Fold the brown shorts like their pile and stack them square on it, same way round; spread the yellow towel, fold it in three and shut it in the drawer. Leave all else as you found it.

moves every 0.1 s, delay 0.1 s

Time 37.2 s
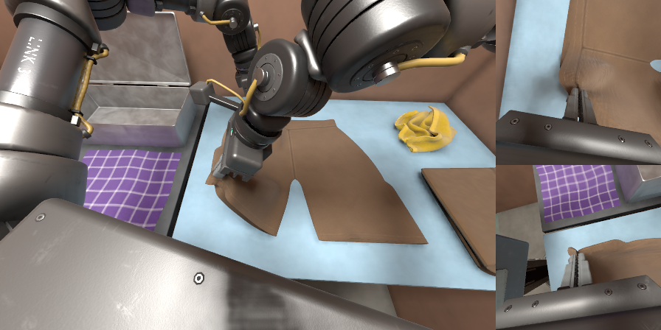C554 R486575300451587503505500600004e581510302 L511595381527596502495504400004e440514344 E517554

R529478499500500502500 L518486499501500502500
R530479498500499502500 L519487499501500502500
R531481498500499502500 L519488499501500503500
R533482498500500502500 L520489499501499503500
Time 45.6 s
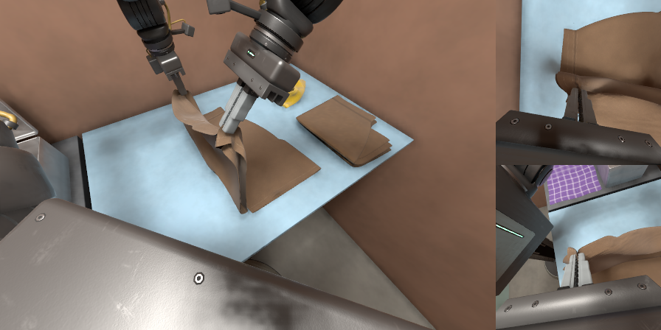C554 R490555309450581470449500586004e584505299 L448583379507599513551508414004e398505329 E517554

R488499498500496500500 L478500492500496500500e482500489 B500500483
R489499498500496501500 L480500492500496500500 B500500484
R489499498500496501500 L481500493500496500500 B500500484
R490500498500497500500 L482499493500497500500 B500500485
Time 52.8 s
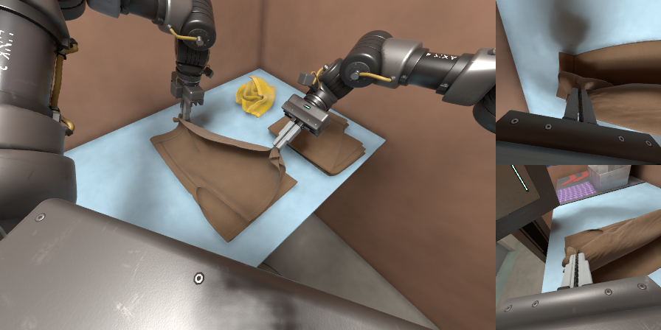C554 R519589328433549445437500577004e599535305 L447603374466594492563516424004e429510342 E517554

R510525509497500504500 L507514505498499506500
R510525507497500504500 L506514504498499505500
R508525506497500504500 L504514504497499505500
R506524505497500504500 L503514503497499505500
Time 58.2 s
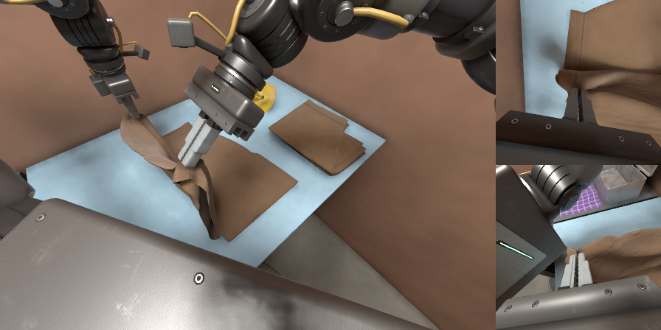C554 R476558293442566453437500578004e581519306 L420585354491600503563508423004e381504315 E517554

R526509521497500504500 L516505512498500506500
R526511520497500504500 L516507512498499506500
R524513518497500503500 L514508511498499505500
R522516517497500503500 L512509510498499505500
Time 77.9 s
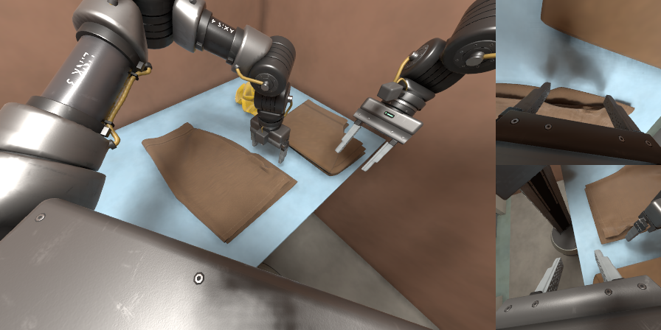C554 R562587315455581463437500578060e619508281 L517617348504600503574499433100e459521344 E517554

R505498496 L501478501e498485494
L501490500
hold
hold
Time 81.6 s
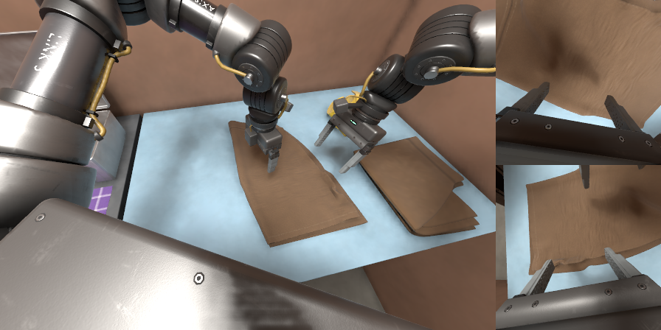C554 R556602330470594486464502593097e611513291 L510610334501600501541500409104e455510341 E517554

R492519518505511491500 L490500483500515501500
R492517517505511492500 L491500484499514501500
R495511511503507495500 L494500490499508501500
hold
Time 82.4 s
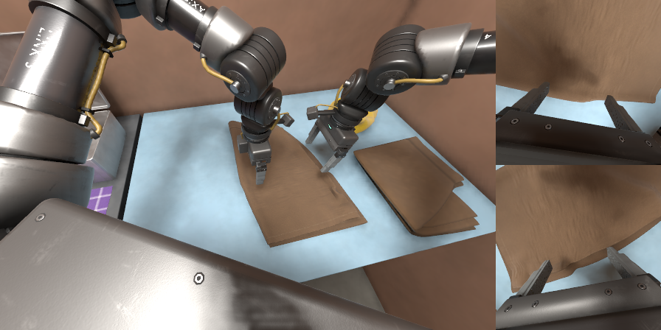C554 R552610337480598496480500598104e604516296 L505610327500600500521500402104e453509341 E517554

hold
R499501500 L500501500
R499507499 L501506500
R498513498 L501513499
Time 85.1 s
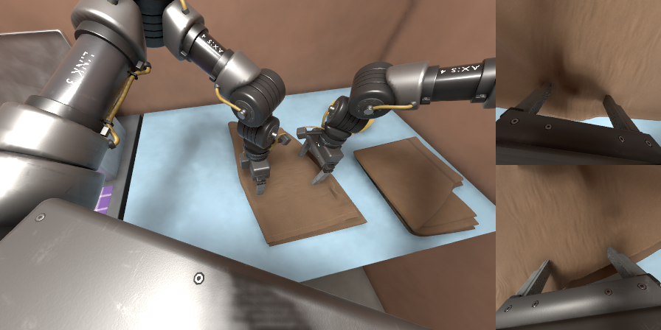C554 R550624336481598496480500598104e603526301 L506625326500600500521500402098e459520345 E517554

hold
hold
R500503500500500500493 L500503500500500500494
hold
hold
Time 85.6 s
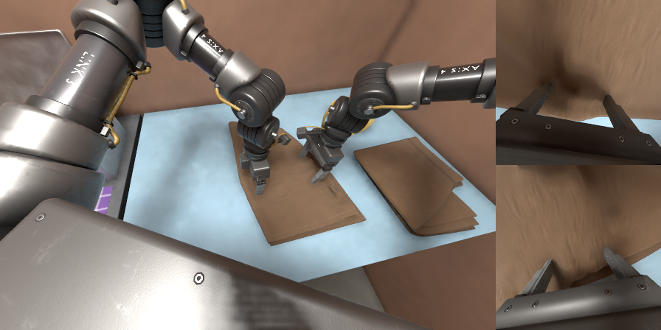C554 R550624336481598496480500598092e603526301 L506625326500600500521500402098e459520345 E517554

hold
R500503500500500500494 L499503501500500501493
hold
R500503500500500500494 L499503501500500500494
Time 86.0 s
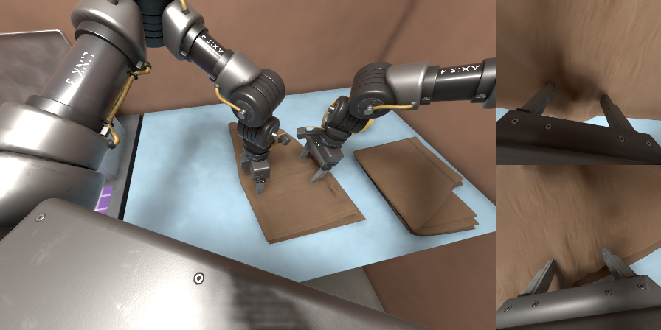C554 R550624336481598496480500598086e603526301 L506625326500600500521500402086e460520345 E517554

hold
R500503500500500500493 L500503500500500500493
hold
hold
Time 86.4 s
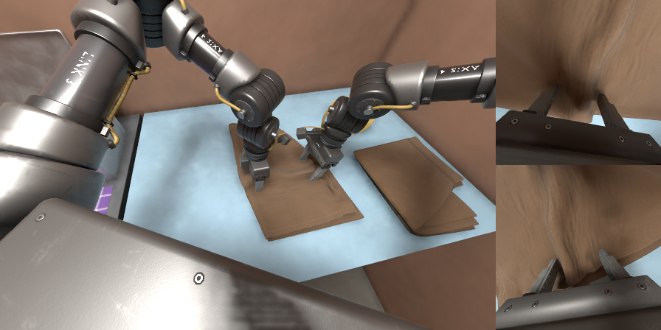C554 R549624336481598496480500598074e603526301 L506625326500600500521500402074e459520345 E517554

hold
R500503500500500501494 L500503500499500500494
hold
hold
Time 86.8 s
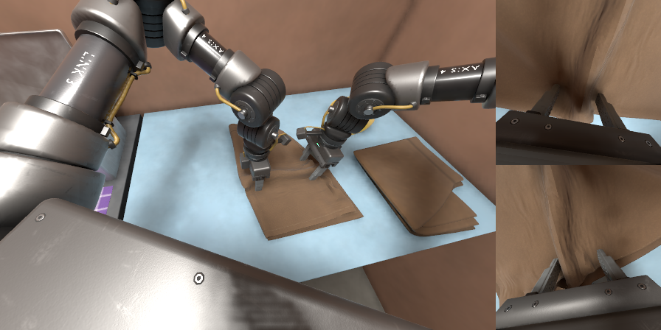C554 R549624335480598497480499598068e604526301 L506625326500600500521500402068e459520345 E517554

hold
R501503501500500500494 L499503501500500500494
hold
hold
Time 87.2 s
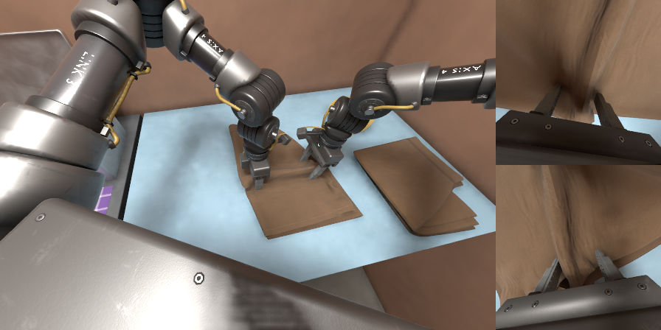C554 R549624335480598496480499598063e604526301 L506625326500600500521500402063e459520345 E517554

hold
R500503500500500500493 L500503500500500501493
hold
hold
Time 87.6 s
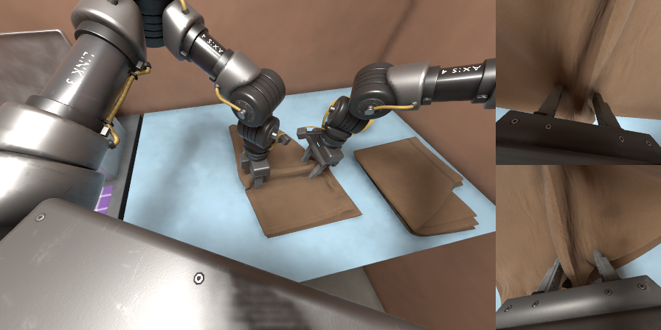C554 R549624335480598496480499598056e604526301 L506625326500600500521500402056e459520345 E517554

hold
R500503500500500500494 L500503501500500500494
hold
hold
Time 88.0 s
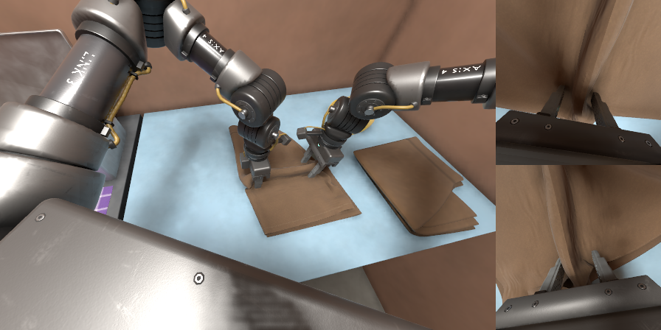C554 R549624335480598497480499598050e604526301 L506625326500600500521500402050e460520345 E517554

hold
R501503501499500500494 L499503500500500500493
hold
hold
R500503500
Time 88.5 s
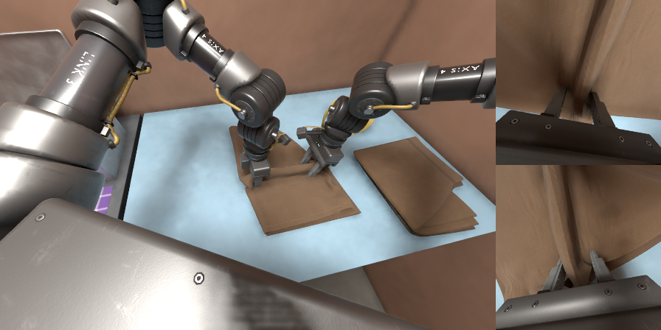C554 R549624336480598496479500598045e604526301 L506625326500600501521501402044e460520345 E517554

R500503500500500500493 L500503501499500500494
hold
hold
hold
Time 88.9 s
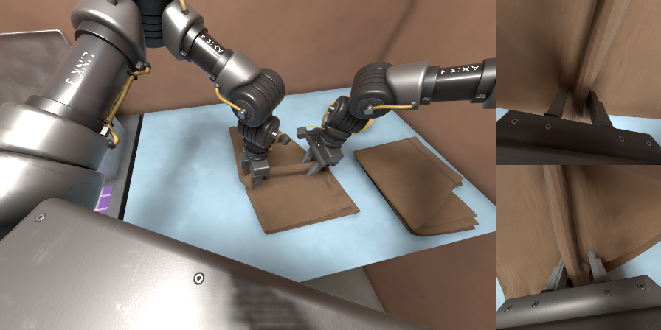C554 R549624336480598496479500598038e604526301 L506625326500600500521500402038e459520345 E517554

R501503500500500500494 L500503501500500500494
hold
L499503500
hold
R500503500500500500493 L499503500500500501493
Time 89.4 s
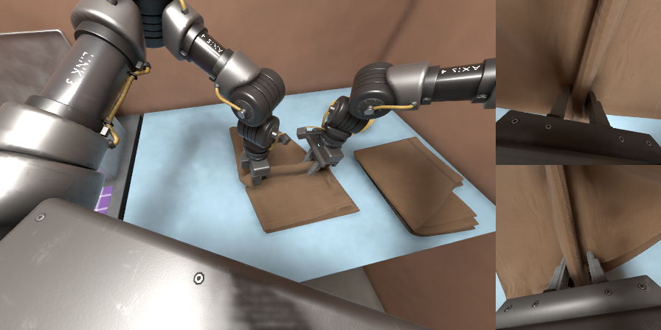C554 R549624336480598496479500598033e604526301 L506625326501600500521500402033e459520345 E517554

hold
hold
hold
R500503500499500500494 L500503501500500500493
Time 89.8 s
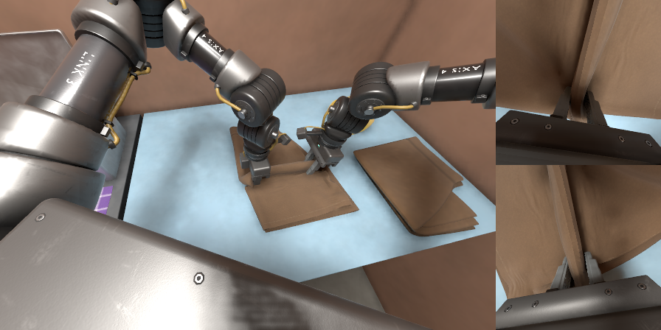C554 R549624336480598497479499598026e604526301 L506625326500600500521500402027e459520345 E517554

hold
hold
hold
R501503500500500500492 L500504501500500500493
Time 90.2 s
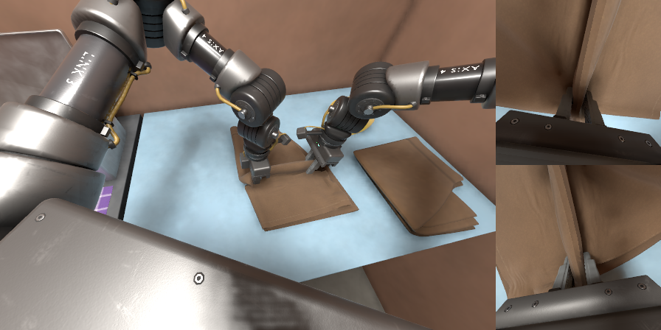C554 R549624336480598496479500598022e603526301 L506625326500600500521500402021e459520345 E517554

hold
hold
hold
R501504501500501500492 L499503501500500500492
R500504501500501500492 L499503501500500500492
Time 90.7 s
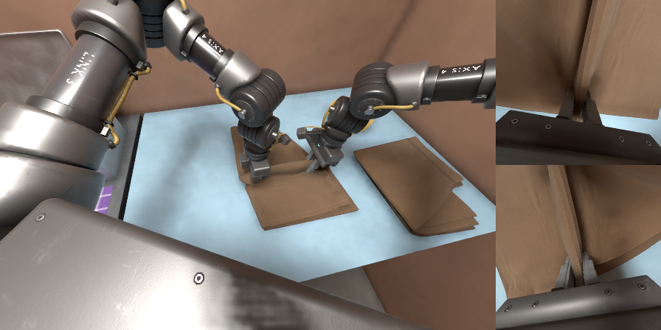C554 R549624336480598496479499598016e604526301 L506625326500600500521500402016e459520345 E517554

R500504501499500500495 L499504501500500500494
R501504501499500500495 L499504501500500501494
R501504501500500500495 L499504501500500501495
R501504500500500500495
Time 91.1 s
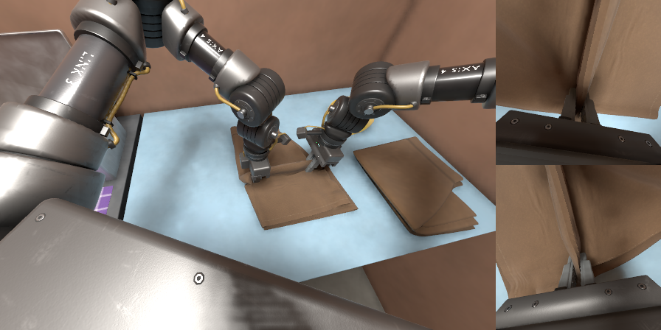C554 R549624336480598496480500598009e604526301 L506625326501600500521500402011e459520345 E517554

hold
hold
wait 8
R501501500 L499501501
R501497500 L499497500
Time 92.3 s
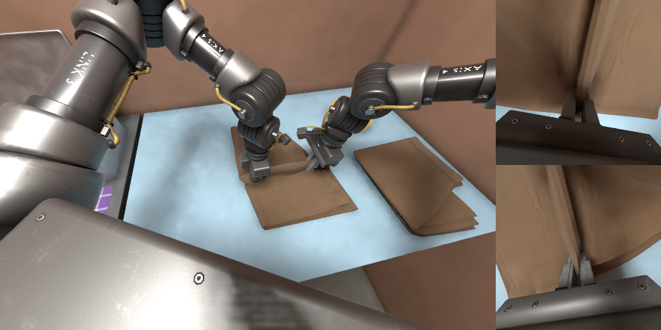C554 R549624336480598497480499598009e604526301 L506625326500600500521500402011e459520345 E517554

R501494500 L499493500
R501490500 L500489500
R501485499 L500485500
R501480500 L500480499
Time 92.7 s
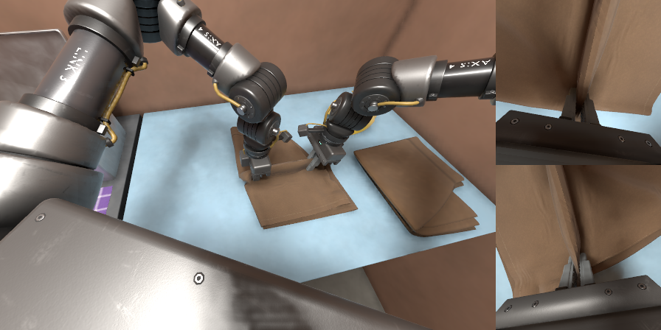C554 R549621335480598496480500598008e604524299 L506621326500600500521500402010e459518344 E517554

R500475500 L499475499
R500470500e497477492 L499471500e491476490
R500467500 L499467500e490474489
R500465499 L499465499e489474488
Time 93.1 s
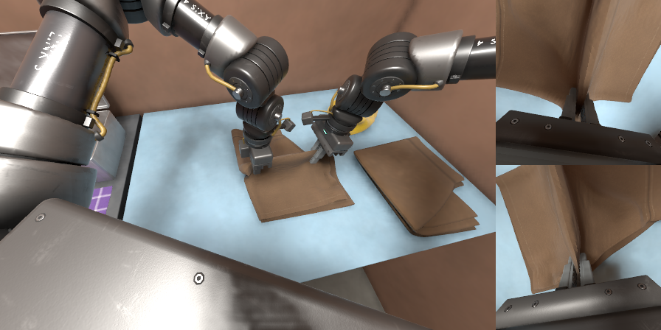C554 R549610335480598496480500598008e604517297 L506611326500600500521500402010e456510341 E517554

R500463499 L499464499e489475487
R501463500 L500464499e489476487
R501463500 L500464500e489477487
R500466500 L500466500e490478487
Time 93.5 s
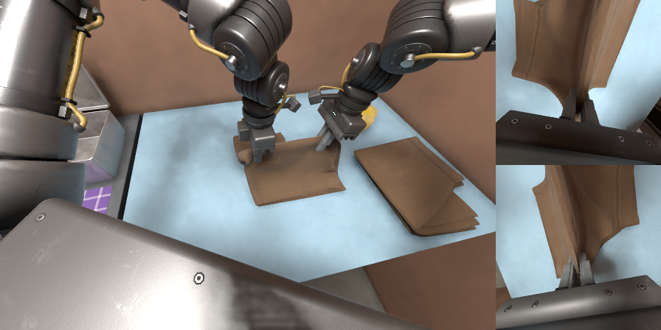C554 R549595335480598496480499598008e603507292 L506596326500600500521500402010e451500336 E517554

R500478500 L499478500
hold
L500500500
hold
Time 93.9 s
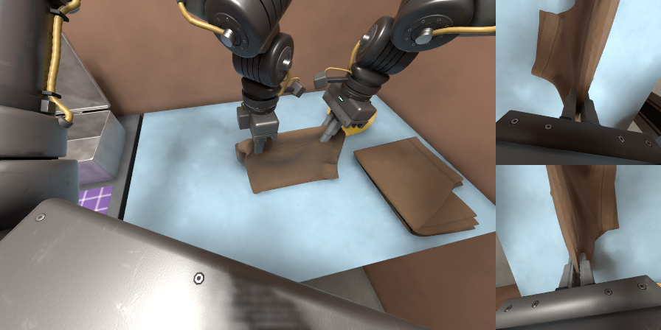C554 R549588335480598496480500598008e603502290 L506588326500600500521500402010e449494333 E517554

hold
hold
R500499499
hold
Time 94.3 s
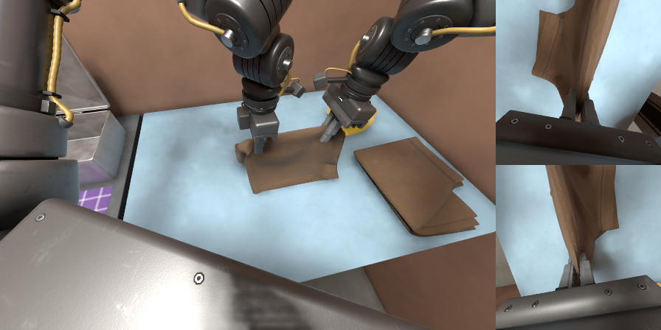C554 R549588335480598496480500598008e602502289 L506588326500600500521500402010e449494332 E517554

hold
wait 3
R500496500e499497500 L500495500e499496500
R500490500e499490500 L500489500e499490500
R500482500e500483500 L499482500e499482500
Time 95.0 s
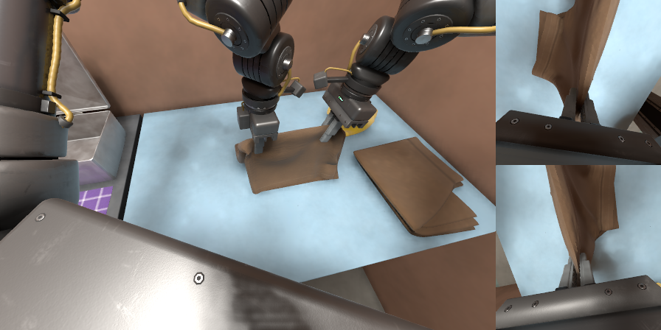C554 R549588335480598496480500598008e602502289 L506588326500600500521500402010e449495332 E517554

R500476499e500478500 L499477499e499477499
R500472499e499475499 L500472499e498474498
R501472499e499475498 L500473499e498475498
R501477500e499477500 L500477500e499478500
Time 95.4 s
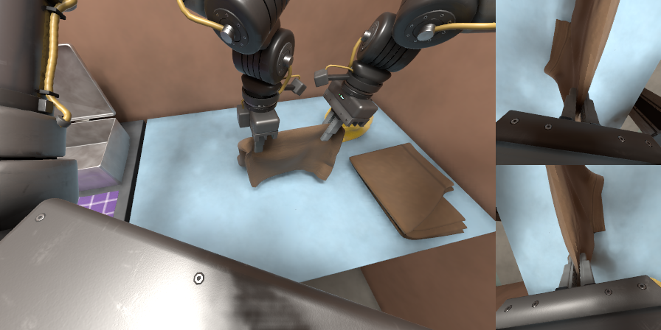C554 R549586335480598496480500598008e602502289 L506587326500600500521500402010e448494332 E517554

R500479500e500479501 L499480500e500479501
R500478500e499478501 L499478500e500478500
R500476500e499477500 L500476500e499477499
R500478499e499478500 L500478499e500478500
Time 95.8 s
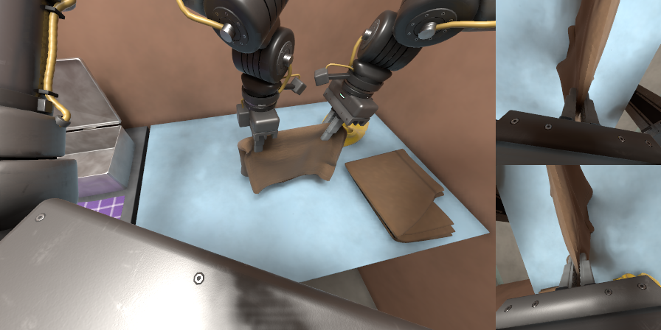C554 R549586335480598496480500598008e602502289 L506587326500600500521500402010e448494331 E517554

R500478499e500479500 L500479499e500479500
R501479500e500479500 L500479499e500479500
R501479500e500479500 L500479500e499479500
R500480500e500480501 L499480500e500480501
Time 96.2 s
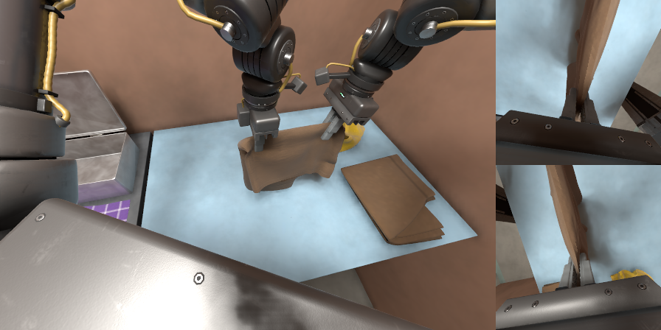C554 R550586335480598496480500598008e602502289 L506586326500600500521500402010e448494331 E517554

R500479500e500479501 L499480500e500479501
R500481500e500480502 L499481499e501479501
R500487499e500484502 L500487499e502483502
R500494499 L500494499
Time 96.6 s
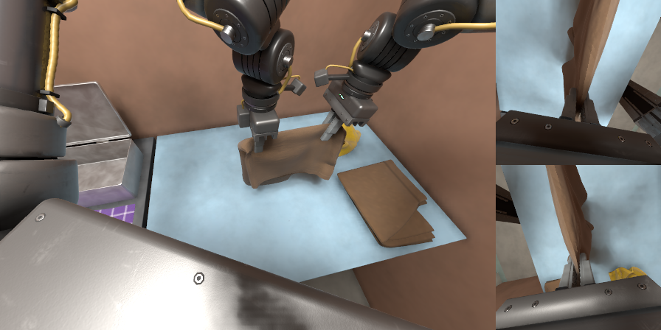C554 R549587335480598496480500598008e602502289 L506588326500600500521500402010e448495332 E517554

L500498500
hold
hold
hold
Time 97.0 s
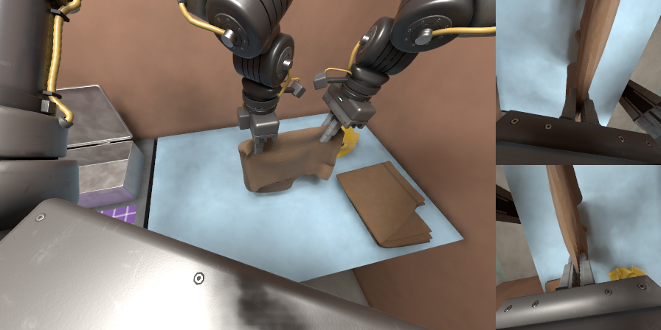C554 R549588335480598496480500598008e602502289 L506588326500600500521500402010e449494332 E517554

hold
hold
hold
hold
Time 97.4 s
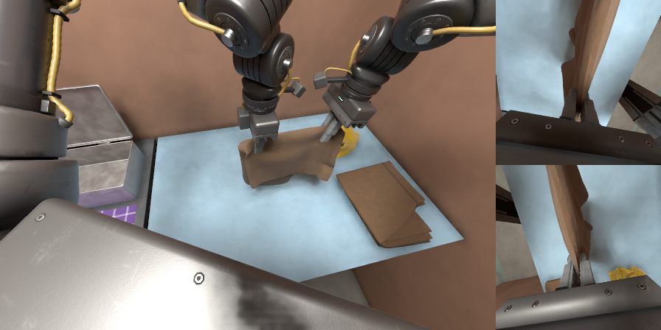C554 R549588335480598496480500598008e602502289 L506588326500600500521500402010e449494332 E517554

hold
hold
B500500497
B500500487
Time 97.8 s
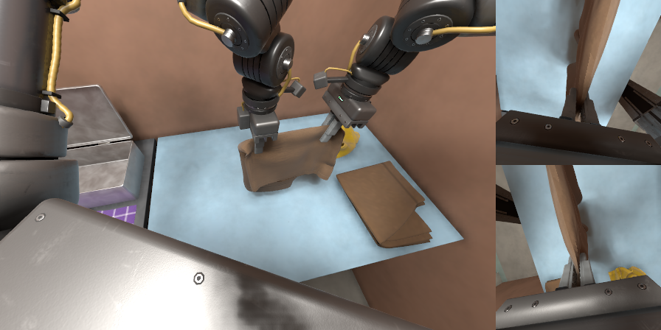C554 R549588335480598496480500598008e602502289 L506588326500600500521500402010e449494332 E517554

B500500471
R503499499 L501499499500501500500 B500500455
B500500442
L503499498 B500500433
